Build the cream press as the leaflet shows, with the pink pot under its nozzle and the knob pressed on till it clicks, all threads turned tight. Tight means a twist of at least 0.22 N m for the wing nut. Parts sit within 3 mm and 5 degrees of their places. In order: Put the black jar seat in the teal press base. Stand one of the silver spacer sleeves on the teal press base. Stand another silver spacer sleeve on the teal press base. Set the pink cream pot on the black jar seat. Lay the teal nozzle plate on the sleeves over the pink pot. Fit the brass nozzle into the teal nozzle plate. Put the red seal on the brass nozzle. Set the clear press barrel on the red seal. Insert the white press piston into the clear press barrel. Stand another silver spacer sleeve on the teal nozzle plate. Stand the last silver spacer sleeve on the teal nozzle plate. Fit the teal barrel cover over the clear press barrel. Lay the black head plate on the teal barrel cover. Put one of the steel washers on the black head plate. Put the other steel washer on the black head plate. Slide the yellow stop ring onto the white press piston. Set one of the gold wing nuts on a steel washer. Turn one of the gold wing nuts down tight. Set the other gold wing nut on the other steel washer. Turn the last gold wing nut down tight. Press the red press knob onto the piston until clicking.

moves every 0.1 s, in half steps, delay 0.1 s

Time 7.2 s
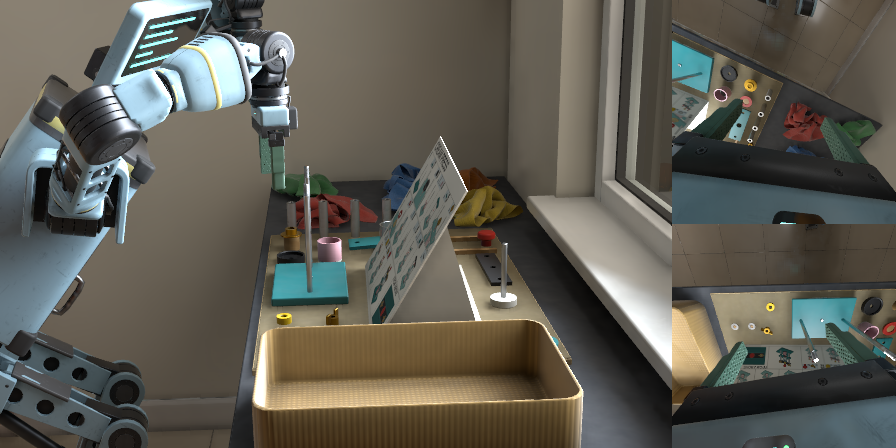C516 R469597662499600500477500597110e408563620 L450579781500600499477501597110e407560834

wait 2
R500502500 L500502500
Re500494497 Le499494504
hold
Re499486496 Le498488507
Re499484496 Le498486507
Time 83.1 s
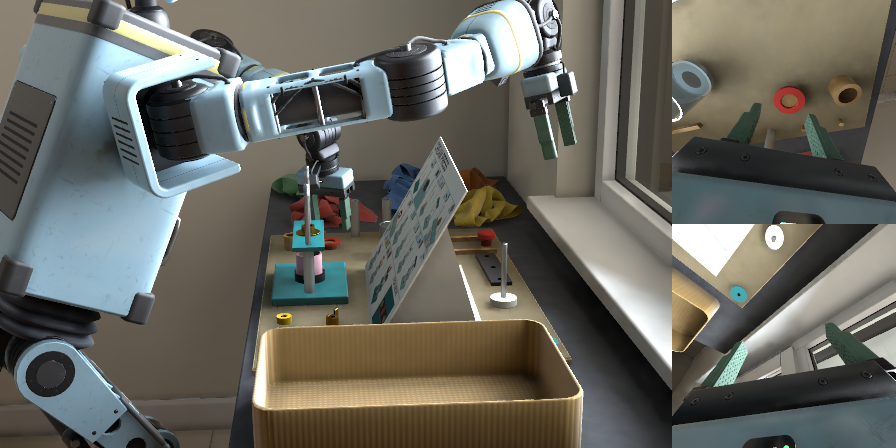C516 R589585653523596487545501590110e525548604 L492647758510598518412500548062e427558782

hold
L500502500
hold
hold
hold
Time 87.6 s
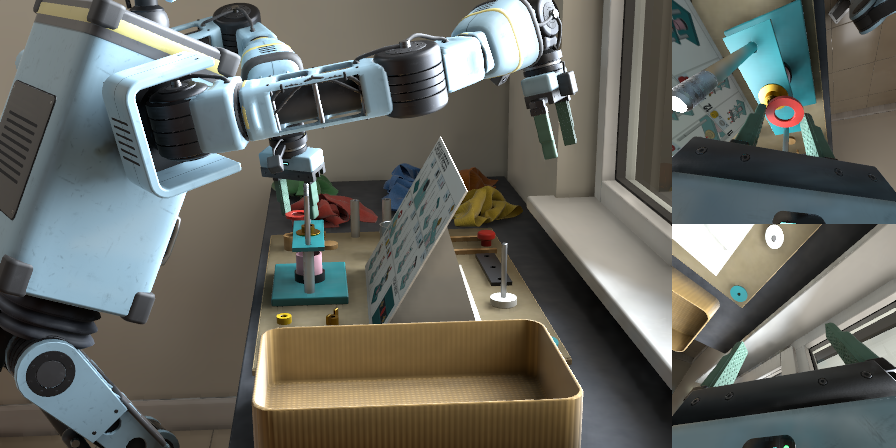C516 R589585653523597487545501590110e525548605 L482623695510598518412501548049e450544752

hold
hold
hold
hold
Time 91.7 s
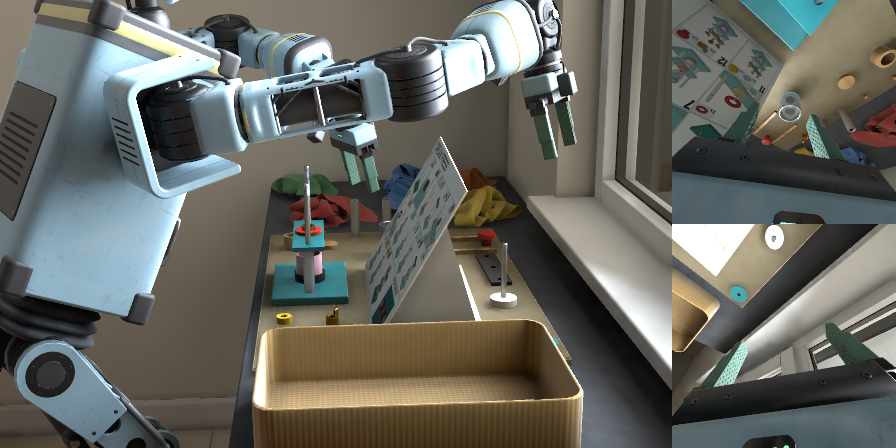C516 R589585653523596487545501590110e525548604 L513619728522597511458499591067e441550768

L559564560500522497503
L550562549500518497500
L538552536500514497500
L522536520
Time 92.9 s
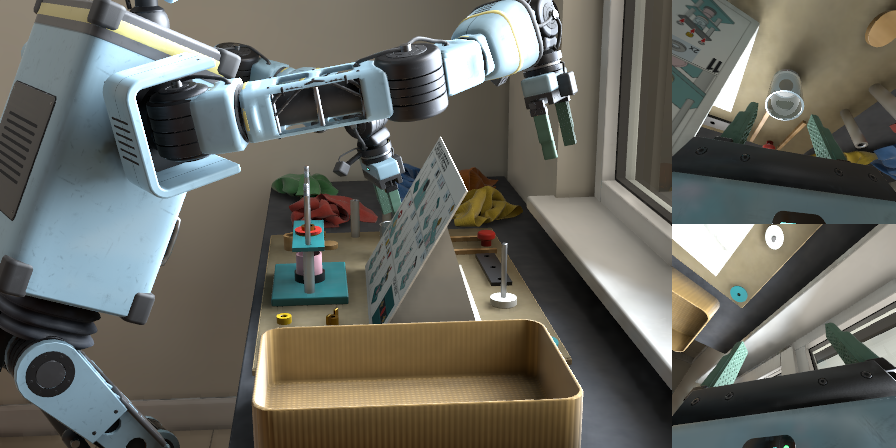C516 R589585653523596487545501590110e525548604 L525638740525596508471499596070e444563766

L500534500
L500532500
L501522499
L500514500
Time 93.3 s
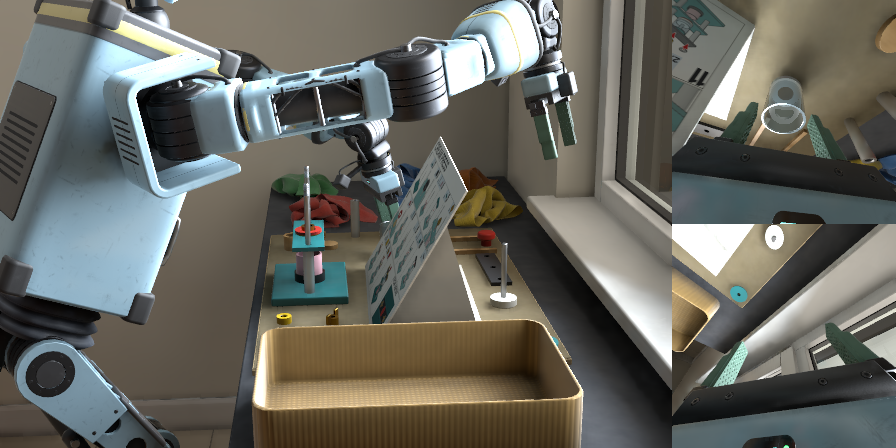C516 R589585653523596487545501590110e525548604 L525645740525597508471499596070e444567765

L500506500
hold
hold
L500500500500500500482
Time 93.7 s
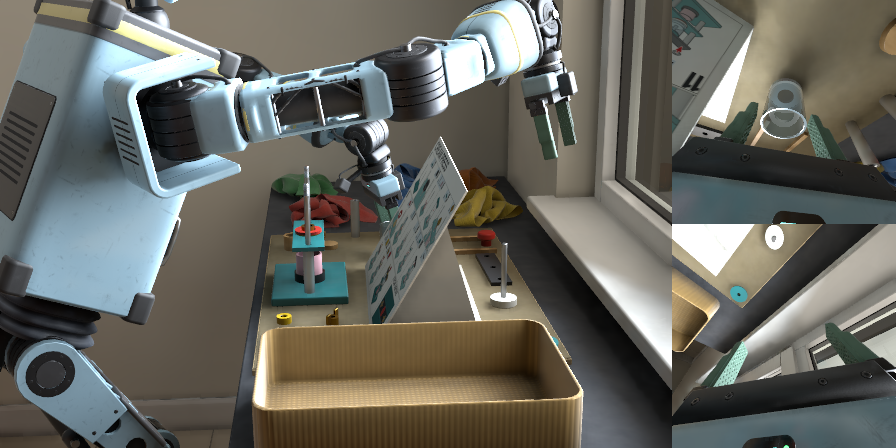C516 R589585653523596487545501590110e525548604 L525645740525597508471499596070e444567765

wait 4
L500500500500500500496
hold
hold
L499488499
L496474496
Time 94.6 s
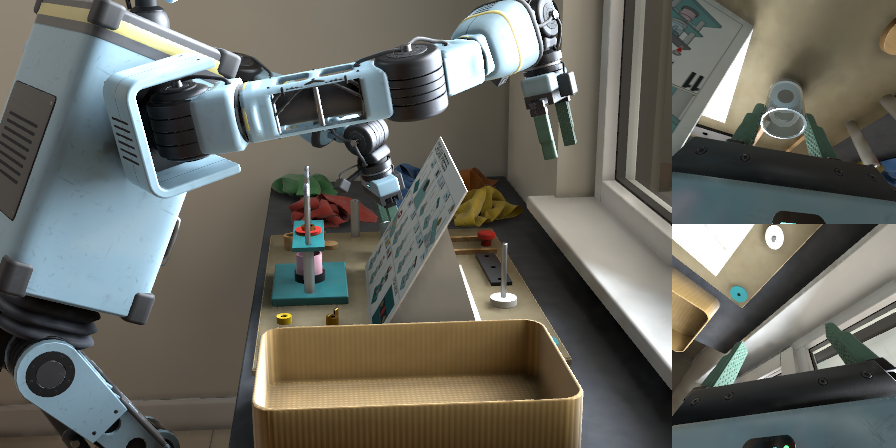C516 R589585653523596487545501590110e525548604 L525645740525597508471499596055e444567765

L486452486
L473436473500502500500
L461424460500506500500
L450422448499510501500
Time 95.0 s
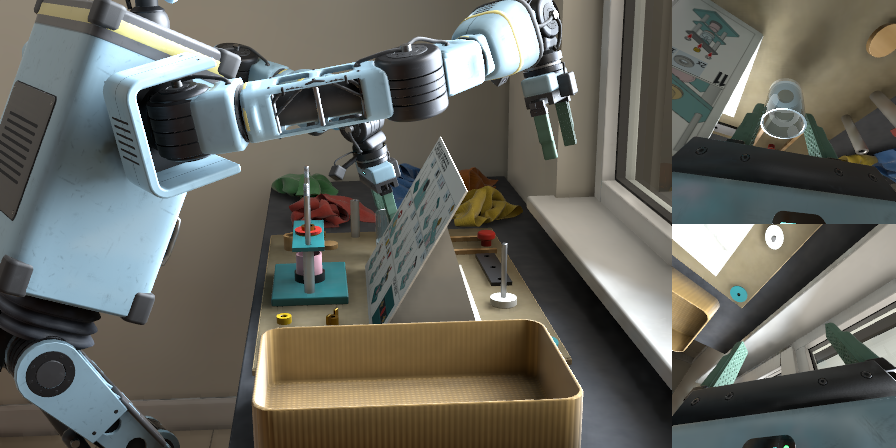C516 R589585653523596487545501590110e525548604 L521634736526596508472499596055e442558768

L447422443500510503500
L446424441500510503500
L446424441500510500500e489446503
L446422441500510500500e490440496
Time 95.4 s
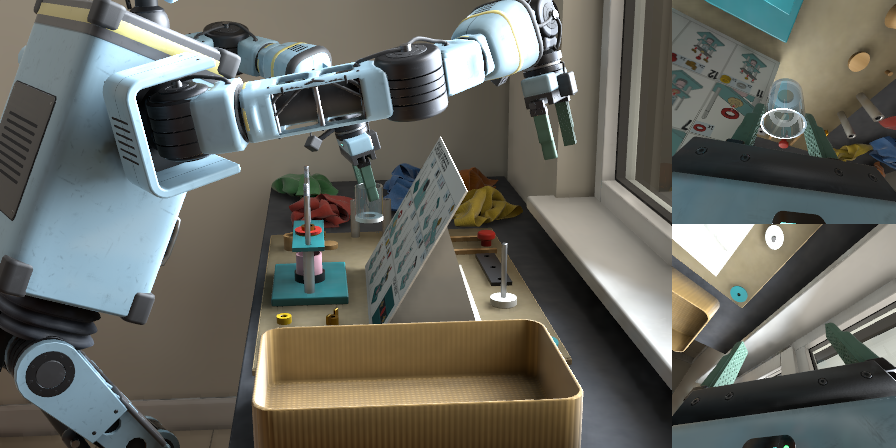C516 R589585653523596487545501590110e525548604 L510617724526596506480500598055e439547770

L444422440499508501500
L446424438499508501500
L444444437499510501500
L443462436500512500500
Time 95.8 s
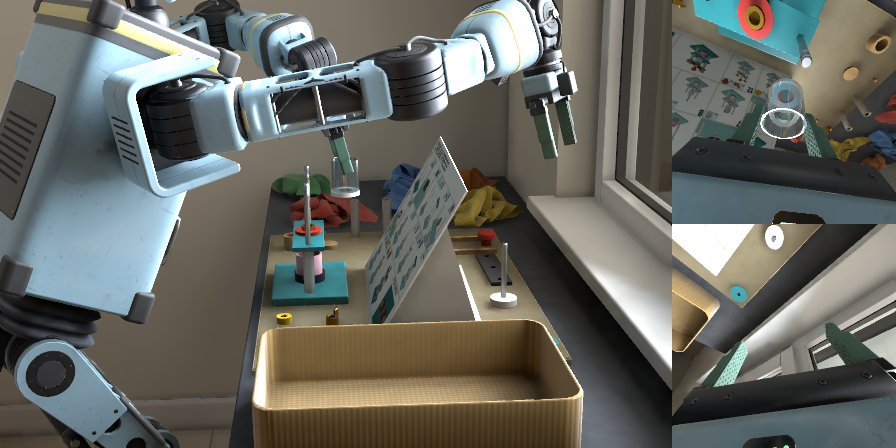C516 R589585653523596487545501590110e525548604 L498601710526596504486500599055e437537768

L443502438500512500500
L447538443500510500500
L457560456500508500500
L469562468500508500500e519520485
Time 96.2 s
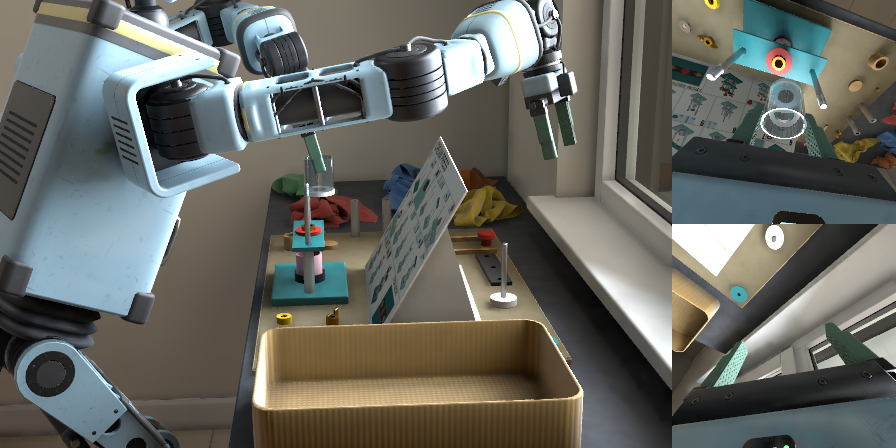C516 R589585653523596487545501590110e525548604 L487603697527596502494500600055e440537765

L483548483
L493528493
L497512497
hold
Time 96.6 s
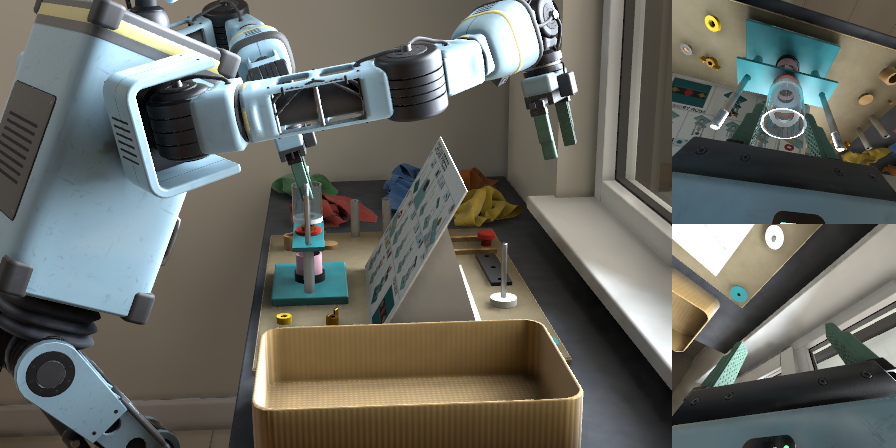C516 R589585653523596487545501590110e525548604 L484612694527596501497500600055e442540763

hold
L501502501499500501500
L501506501
L501508501
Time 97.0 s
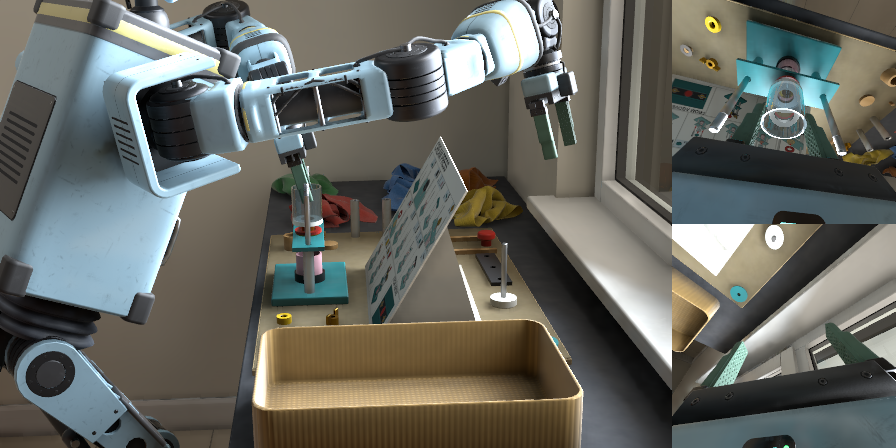C516 R589585653523596487545501590110e525548604 L484613694527596500497501600055e442541763

L501510501
L500512500
L500512500
L500508500
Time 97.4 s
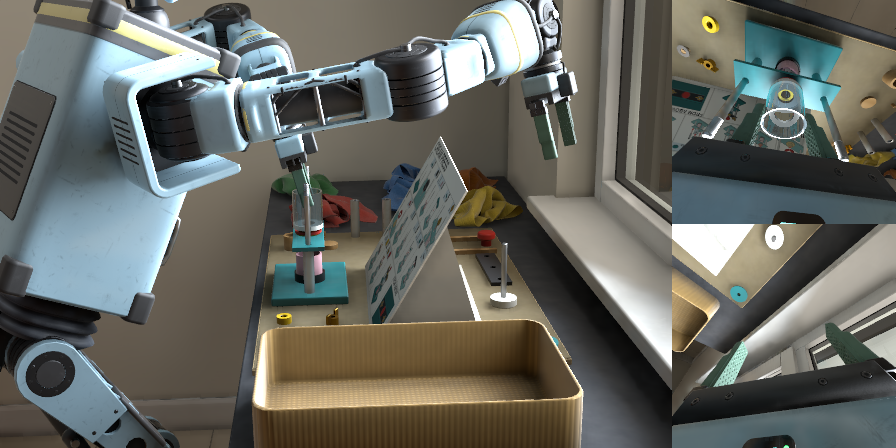C516 R589585653523596487545501590110e525548604 L484615694527596500497501600055e443542763

L500504500
hold
L500502500
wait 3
Re496484496
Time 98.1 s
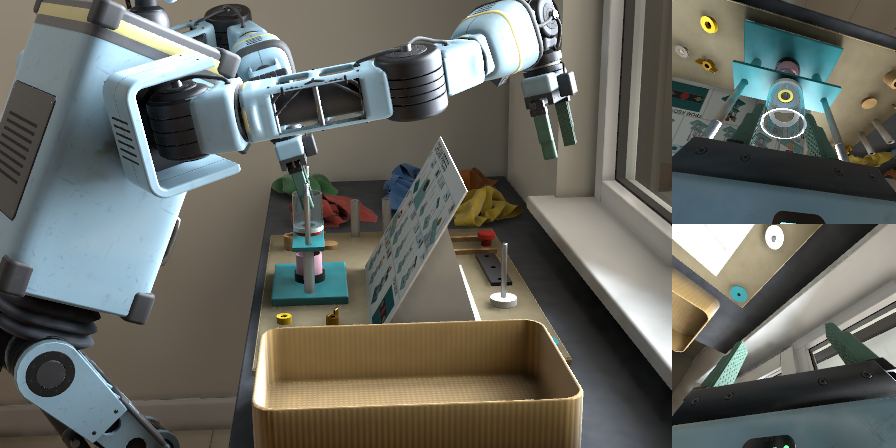C516 R589585653523596487545501590110e525548604 L484615694527596500497500600055e443542763

Re496470499
Re496470499
R500498503e494472500 Le501500501
Re493474501
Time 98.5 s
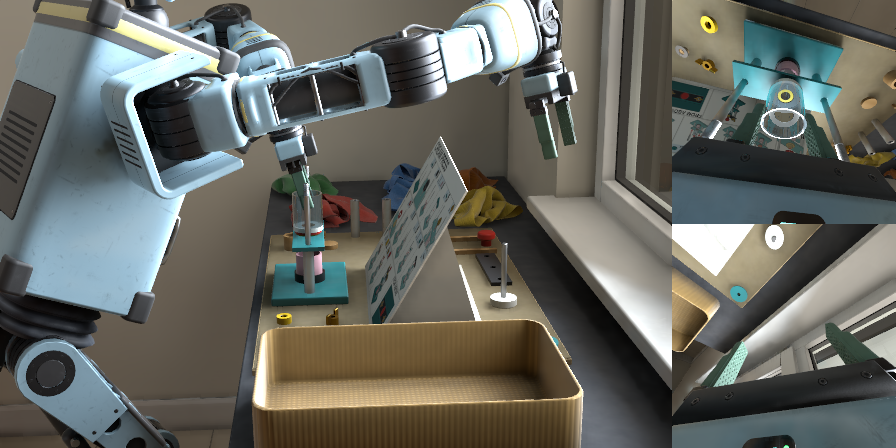C516 R589585653523596487545501590110e523542604 L484615694527596500497500600055e443542763

Re493476501
Re491472503
hold
hold
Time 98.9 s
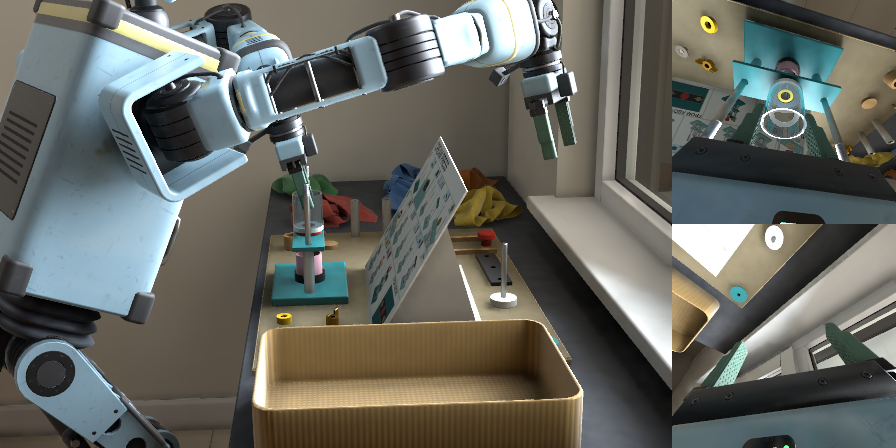C516 R589586653523596487545502589110e522537605 L484615694527596500497500600055e443542763

Re499494501
hold
hold
hold
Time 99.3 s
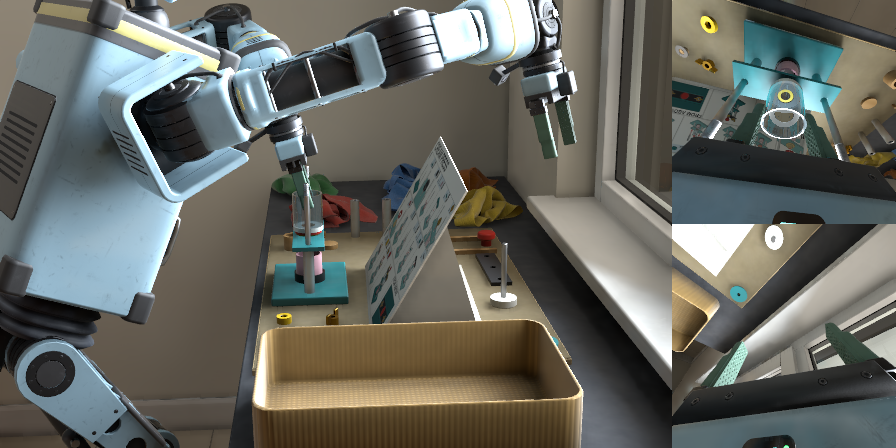C516 R589585653523596487545502589110e522536605 L484615694527596500497500600055e443542763

L500500500
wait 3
L500500500500500500512
hold
hold
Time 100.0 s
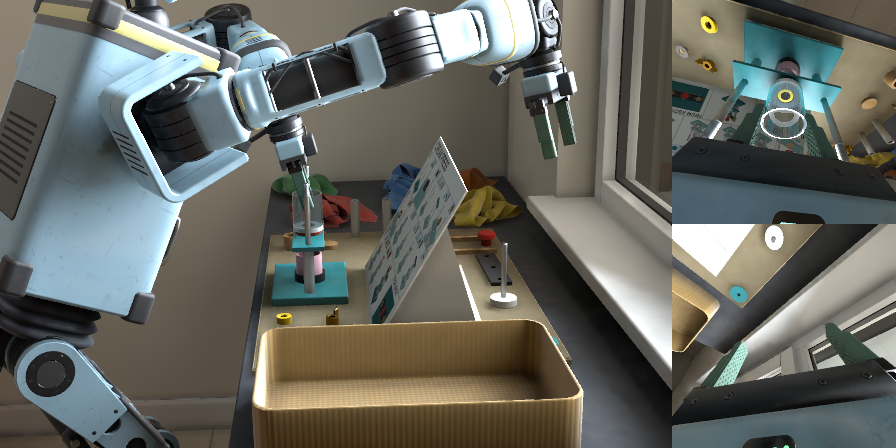C516 R589585653523596487545502589110e522536605 L484615694527596500497500600066e443542763

hold
R499504501500502500494 L500496500
R493512504500510500500 L500488500
R486526508500522500484 L494478500
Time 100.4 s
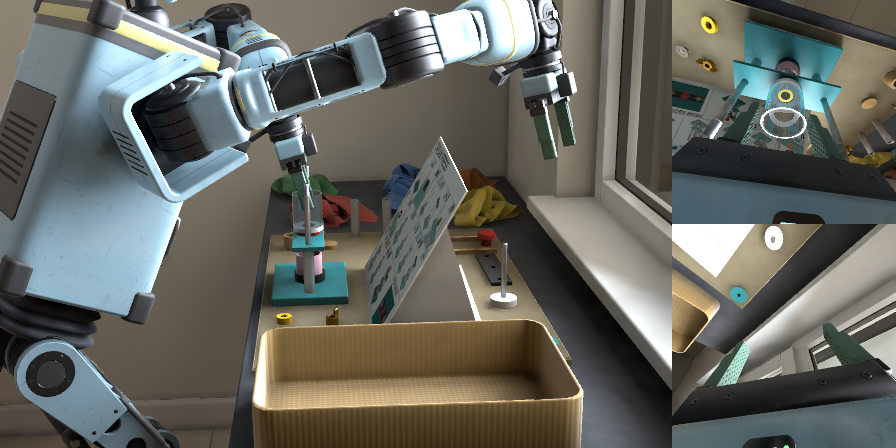C516 R589586653522596486547501588104e522537605 L484614694527596500497501600067e443542763

R479542515500538500500 L477466503
R470556521500550500480 L460464511501500501500
R463564525500556500500 L449478530
R460568525500558500478e504522524 L450498552
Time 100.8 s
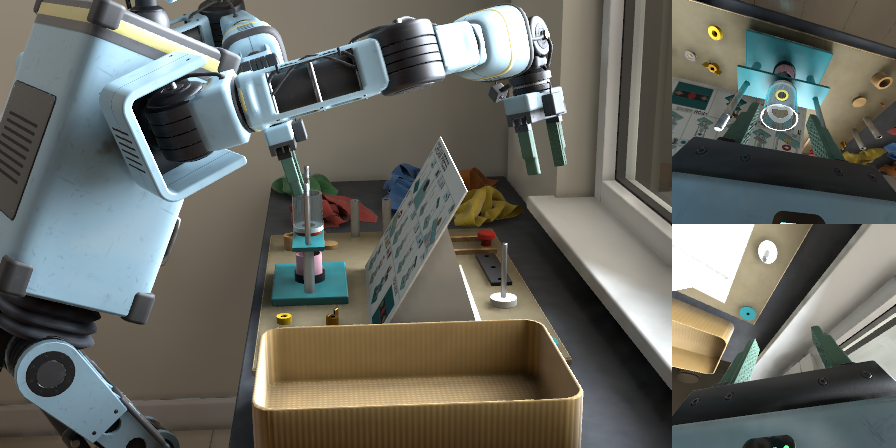C516 R583597657517596480574501567070e523541609 L476608697526596501497500600067e438537767

R460570525500560500500e502520525 L468510579
R461568526501560499475 L487516599
R461568526501564499500 L499520607
R463566525501562501486 L501520608e419516563
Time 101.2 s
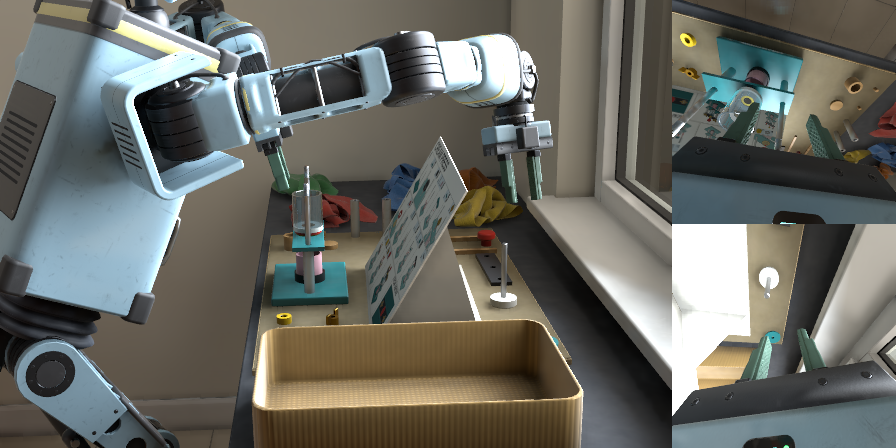C516 R574612662507596474596500528031e524546615 L472611716527596501497500600067e423541783

R471560519501546501500 L504520608
R480552514500528500500 L506520606
R489536508500514500500 L504520608
R496520504500504500500 L506520609
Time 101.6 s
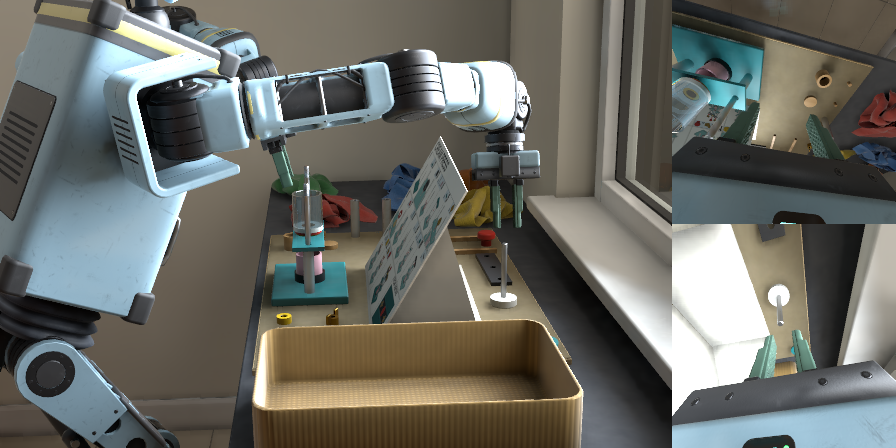C516 R569623665500596474600500504024e525552619 L472616740526597501497499600067e406545793

R500508500 L506520609
L504520605e440512519
L506518600
L506516589
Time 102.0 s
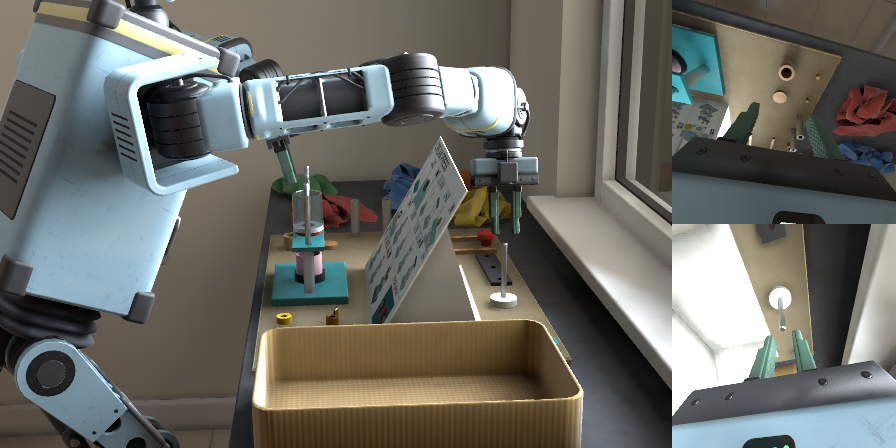C516 R569624666501597474600500504024e525552619 L473619763526597502497499600067e392549797

L503516567
L504508541
L503504517
hold
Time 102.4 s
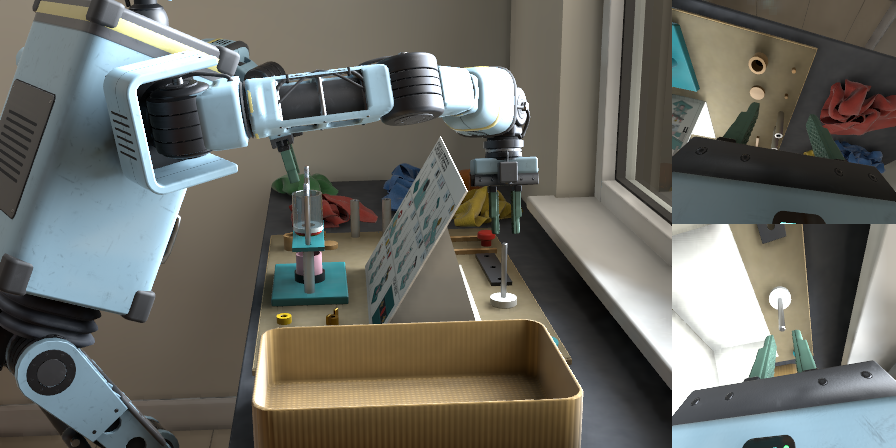C516 R569625665501596474600500504024e525553619 L473622773526597502497499600067e389551798

hold
L500498500
hold
R500502500
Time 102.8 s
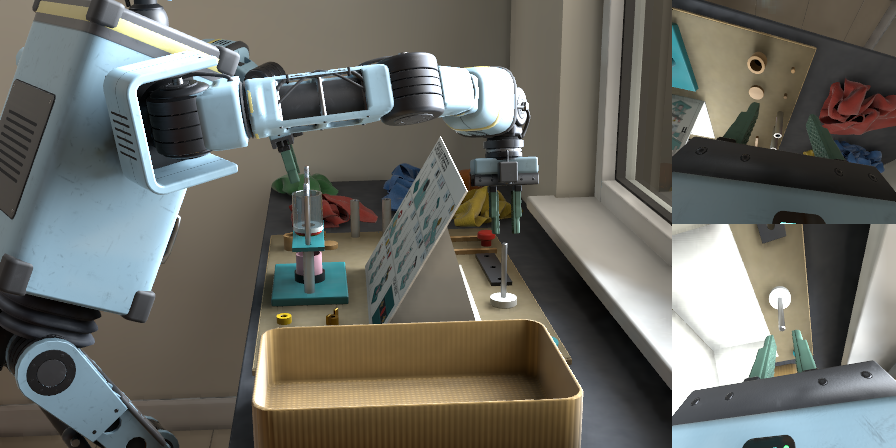C516 R569624665501596474600500504024e525552619 L473622773526597502497499600067e389551798

R500508500
R499516499
R497526500
R497534500
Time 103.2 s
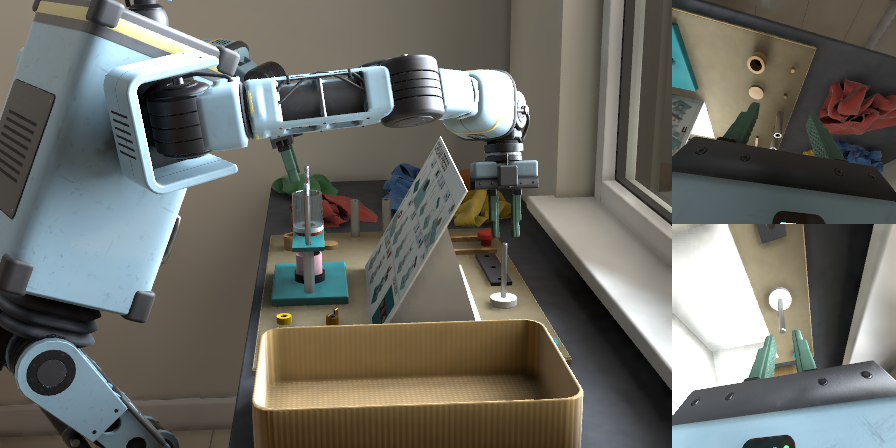C516 R569628665501596474600500504024e525554619 L473622773526597502497499600067e389551798

R500536500
R500534500
R500526500
R500514500
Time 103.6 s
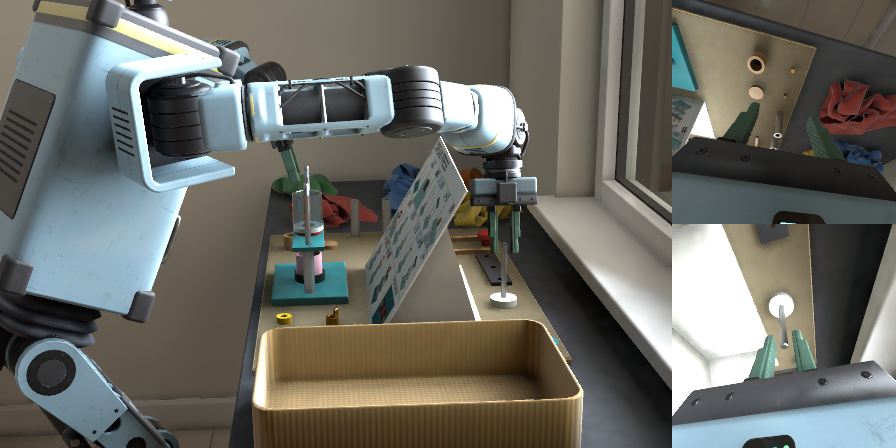C516 R569635665501596474600501504024e525558620 L473622773526597502497499600067e389551798

R500506500
hold
hold
R500500500500500500476
hold
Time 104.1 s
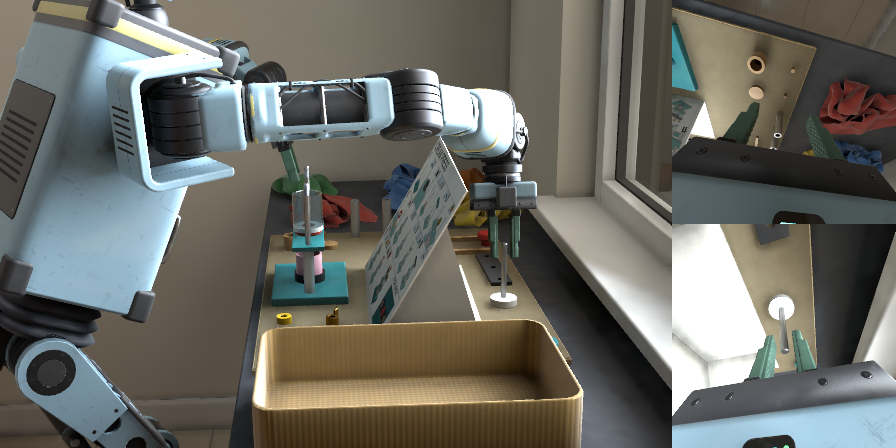C516 R569635665501596474600500504024e525559620 L473622773526597502497499600067e389551798

hold
hold
hold
hold
R500486500e500486497
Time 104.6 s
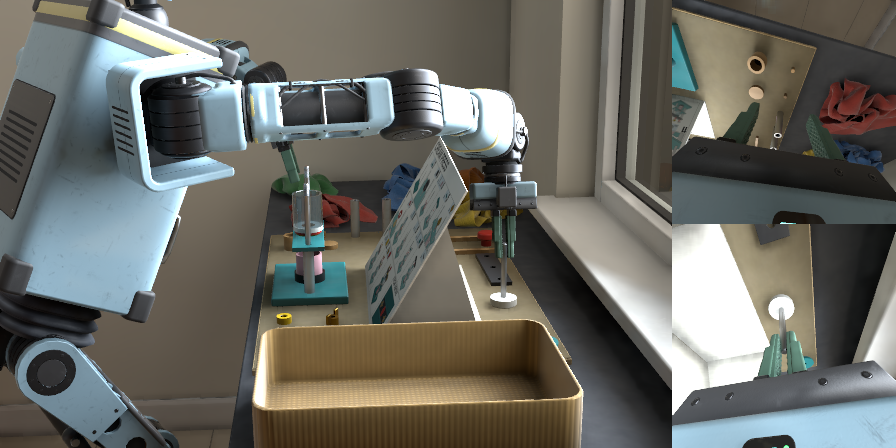C516 R569635665501596474600500504009e525559620 L473622773526597502497499600067e389551798

R500470500500498500500e500476494
R499442504500494500500e499464493
R497418508500488500500
R498400513500478500500
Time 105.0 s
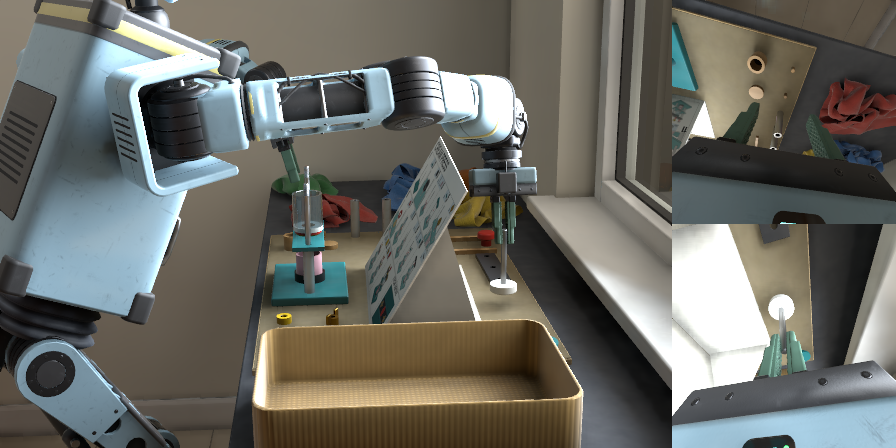C516 R568624666502597474600500508009e525551619 L473622773526597502497499600067e389551798

R497394514500470500500
R494388517500466500500e492442494
R493390515500464500500e487442496
R490390518500462500500e486446497
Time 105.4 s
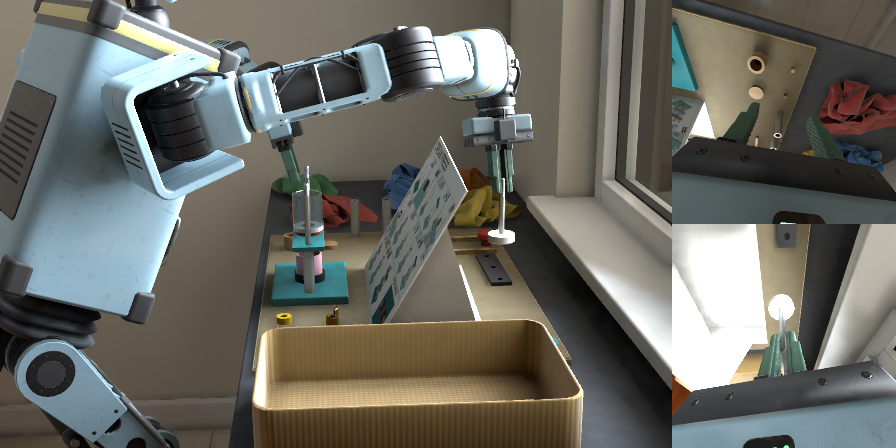C516 R567601669508597475595500532009e523540617 L473622773526597502497499600067e389552798

R486390517500460500500e486446500
R480390520500454500500 L500500500
R470396521500452500500
R457402522500452500500
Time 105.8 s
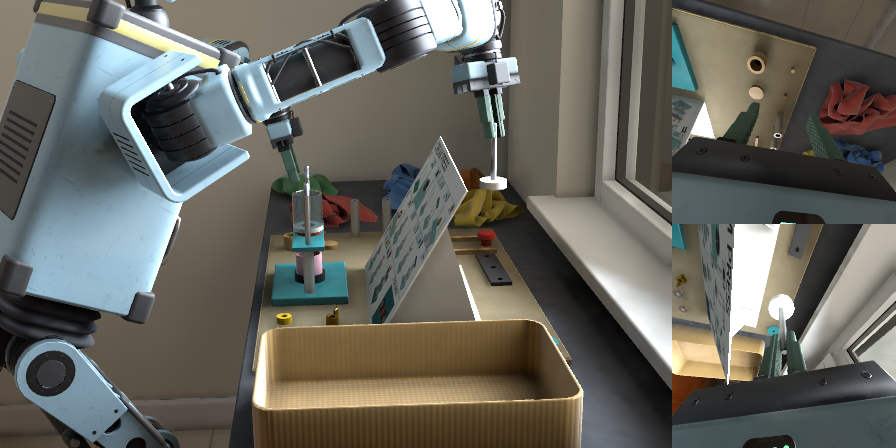C516 R563577674516597479579500561009e519529616 L473622773526597502497499600067e389551798

R443414525500454500500
R428436526500456500500e482460487
R413458529500458500500e483466486
R402482528500460500500e489478486
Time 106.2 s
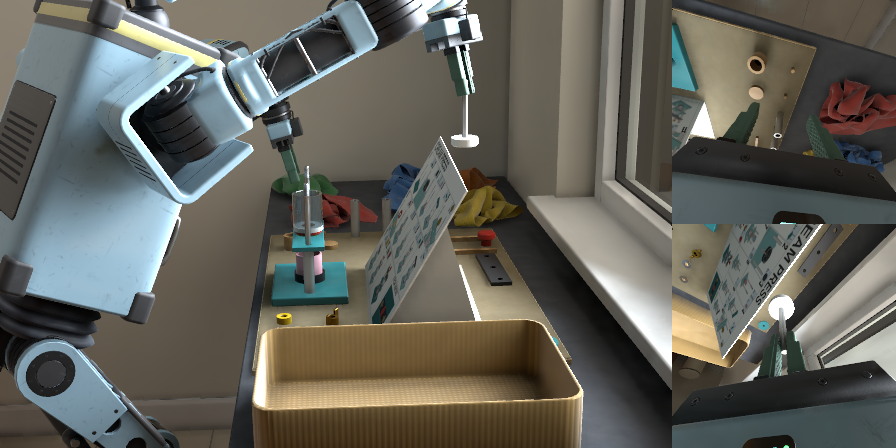C516 R548563679522596486554500584009e515521613 L473622773526597502497499600067e389552798

R396500528500460500500e493486490
R395516527499460501500e496492493
R394526525499460501500e497496500
R395532527500464503500e498498507
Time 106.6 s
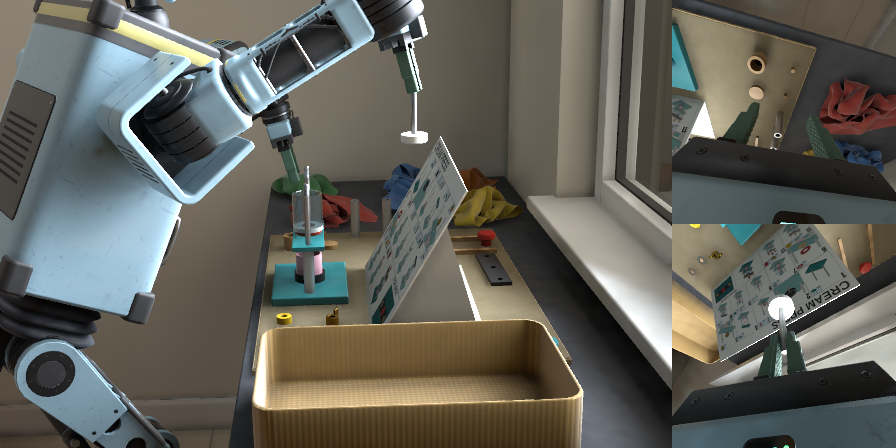C516 R525565684526596492526501596009e514518611 L473622773526597502497499600067e389552798

R396538526500468503500e498498518
R398540524500472500500
R398546524500476500500
R399546526501482501500
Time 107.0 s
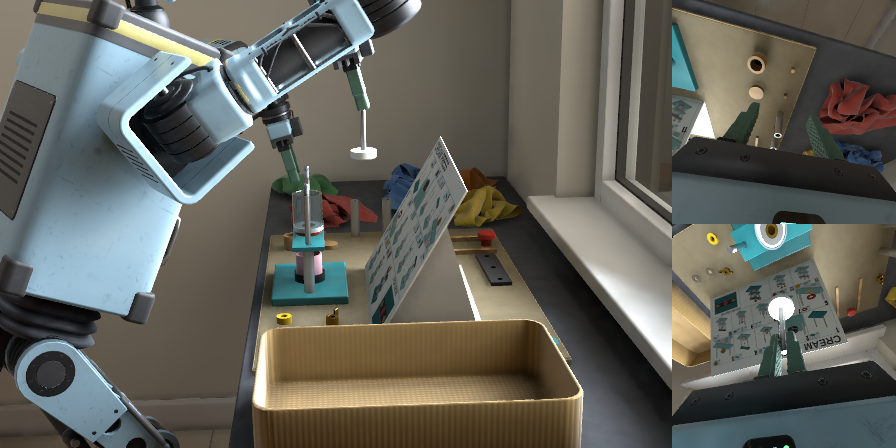C516 R503574689527596498505501600009e514518617 L473622773526597502497499600067e389551798

R404548524500486503500
R416546520499490501500
R433544515500494500500
R459534509501496501500e491500531
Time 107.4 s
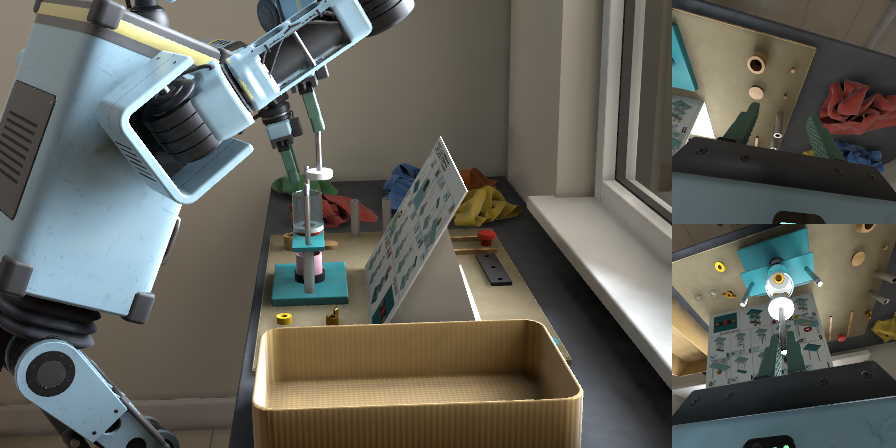C516 R485584693526596500497501600009e512519628 L473622773526597502497499600067e389552798

R482522504
R493508501
hold
R500500500
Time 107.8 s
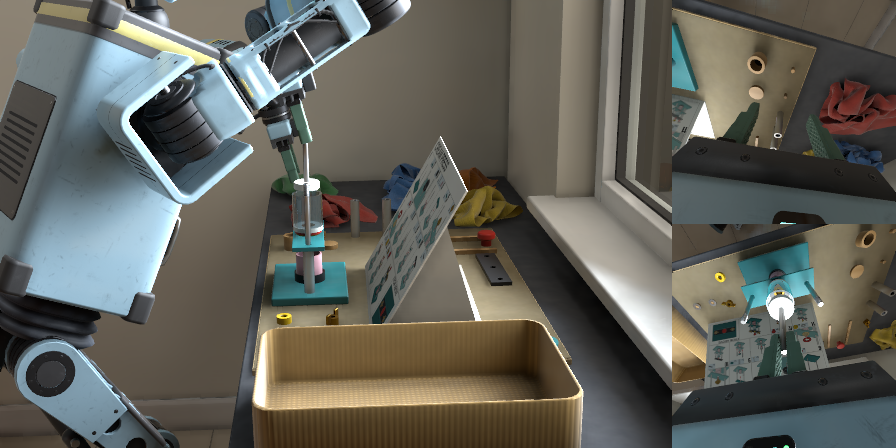C516 R482587693526597500496501600009e511518630 L473622773526597502497499600067e389552798

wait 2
R500502500499500499500
R500506500497500497500
R500510500
R500512500
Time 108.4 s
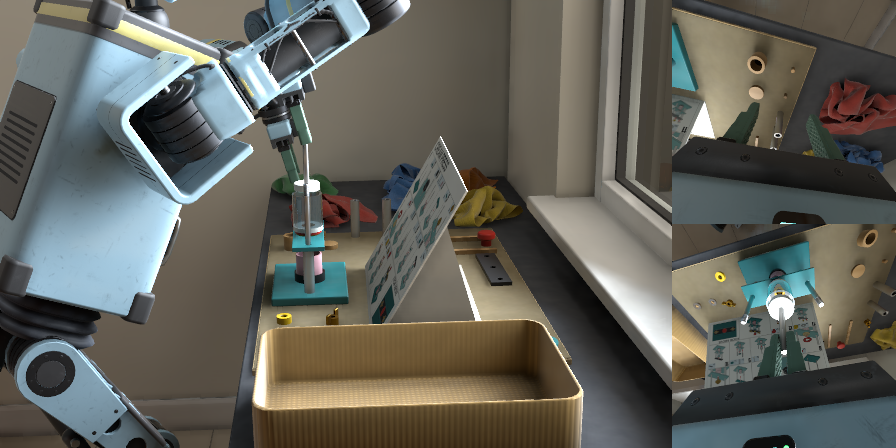C516 R482588693527596499496502600009e511519632 L473622773526597502497499600067e389552798

R500512500
R500508500
hold
hold
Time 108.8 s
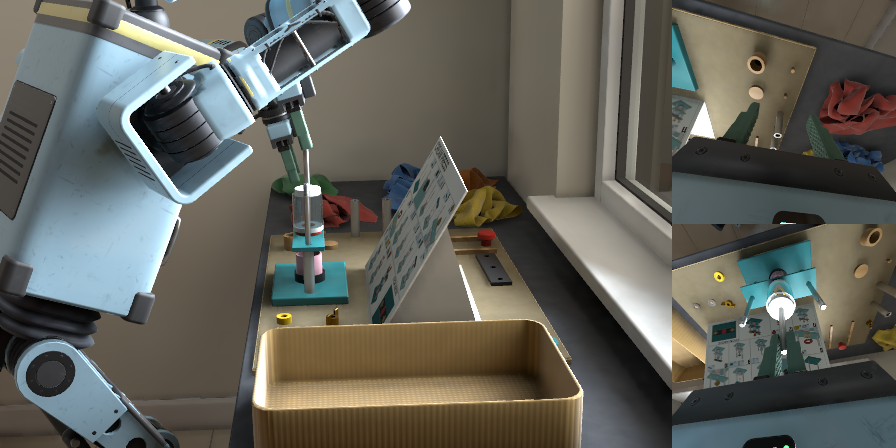C516 R482590693527596499496502600009e511520632 L473622773526597502497499600067e389552798

hold
R500520500
R500540500
R500558500
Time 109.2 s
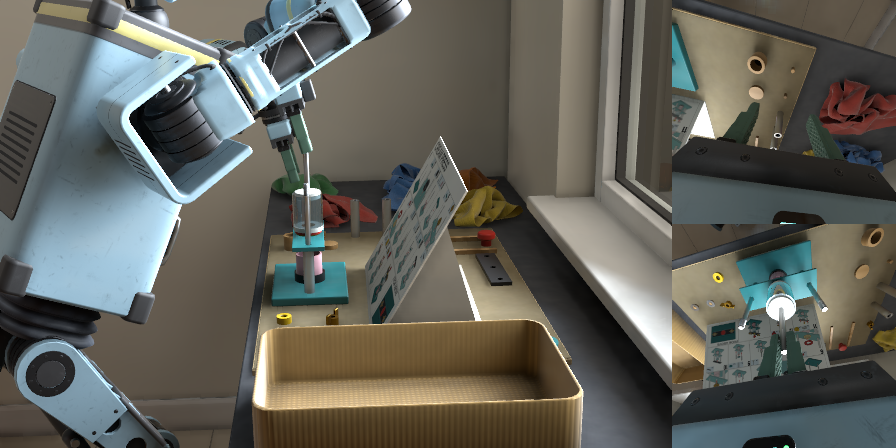C516 R482595693527596499496502600009e512522633 L473622773526597502497499600067e389552798

R500562500
R499548499
R500524500
R500508500
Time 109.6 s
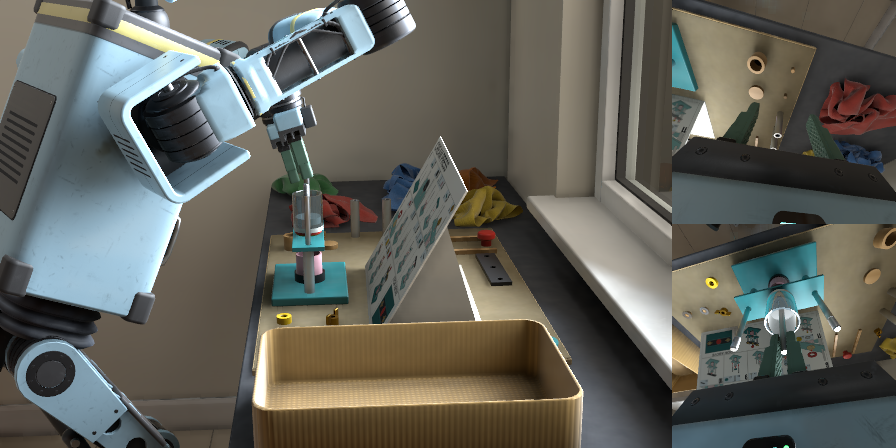C516 R482604693527596499496502600009e514527636 L473622773526597502497499600067e389552798

hold
hold
hold
R500502500500500500512
hold
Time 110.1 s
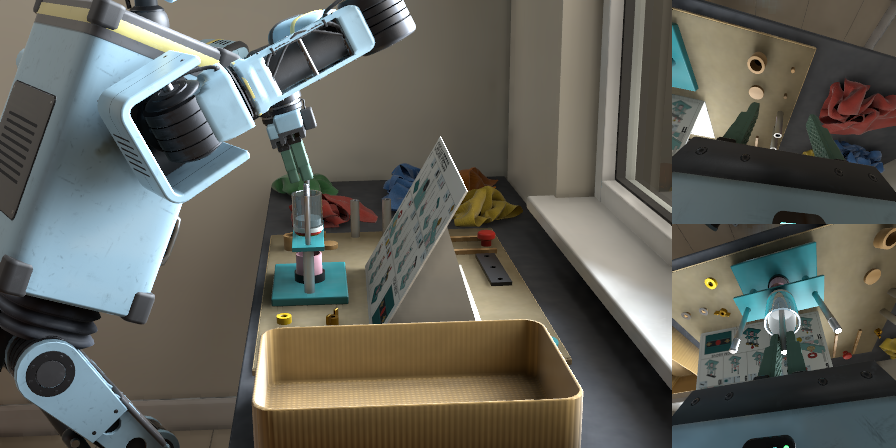C516 R482605693527596500496501600016e514527636 L473622773526597502497499600067e389552798

hold
hold
R500494500 L508502500500498500496
R500482500 L524504502500494500500
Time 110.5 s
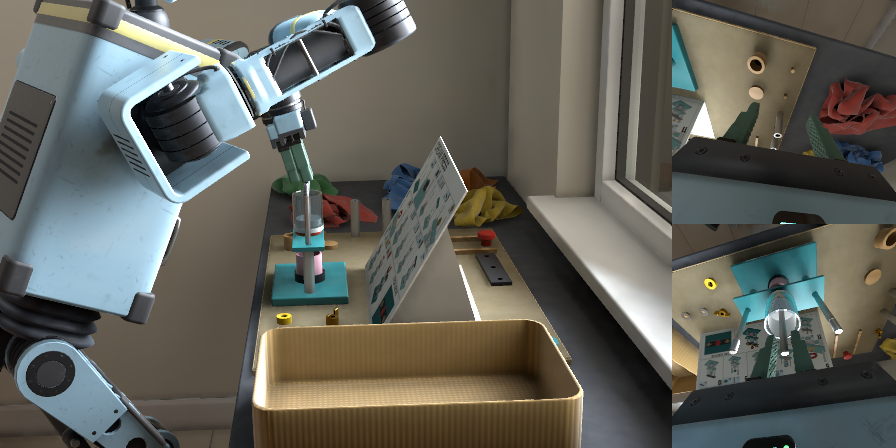C516 R482604693527596500496502600021e514527636 L474622773526597502496499600063e389552798

R504464499e493476487 L547508505500490500490e545496492
R510444496 L572512508499484499500e565498484
R523438486500498500500 L590514510500478500489e587504474
R546448472500496500500 L599518510500476500500e594512467
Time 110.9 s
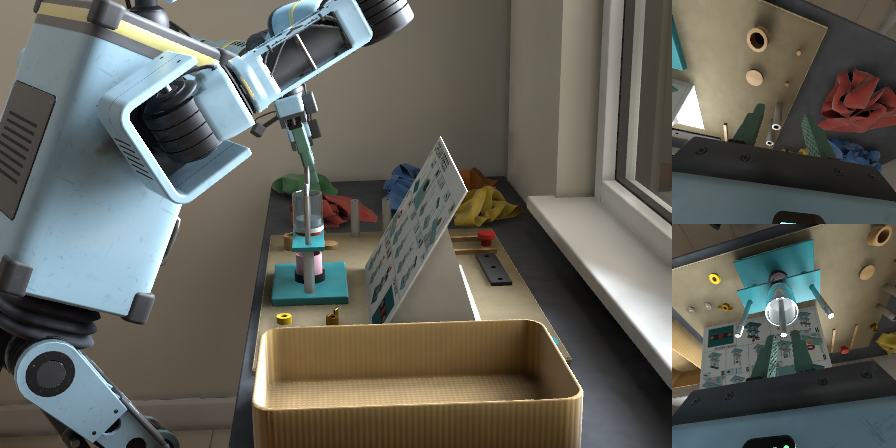C516 R484594692527596500496502600021e513522631 L488625775525597504485499599042e403552795

R571460461500494500500 L595520508501478499492e585514464
R587472452500492500500 L581526508501482499500e573518466
R593480449500492500500 L558524505500486500500
R597484448499492499500 L531522503
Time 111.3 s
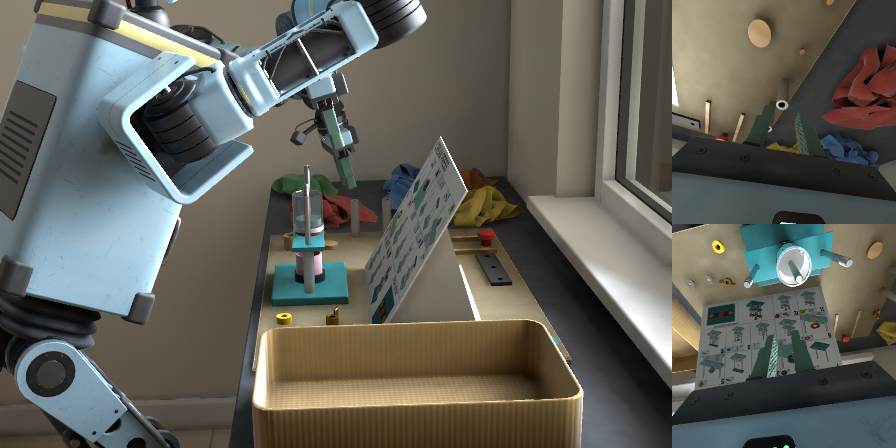C516 R502587683526596501490501600021e517524611 L505630777524597508472499596034e419555788

R597482448499492499500e505518411 L513512502
R597482448500490500500 L501506501
R595482449500490500500
R597484448500492500500
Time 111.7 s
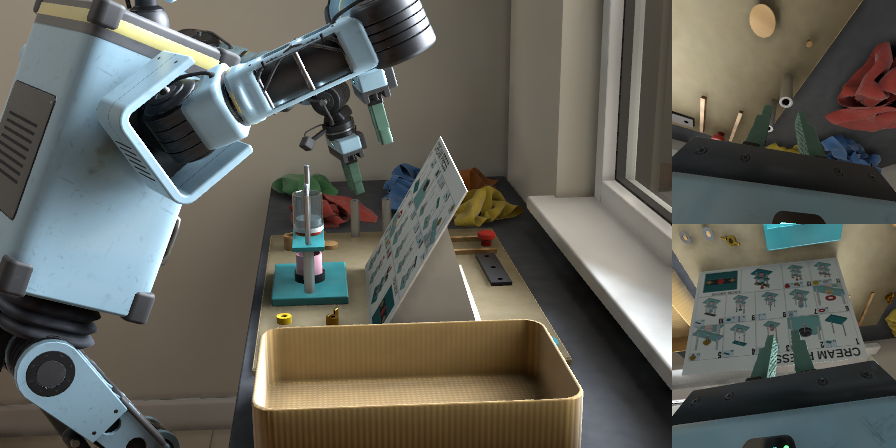C516 R523583672526597503483501599021e518529593 L506631777524597508471499596034e421556787

R597488448500492500500
R594496447500490500500e492522446
R593514449499490499500e493520459
R588532453499490499500
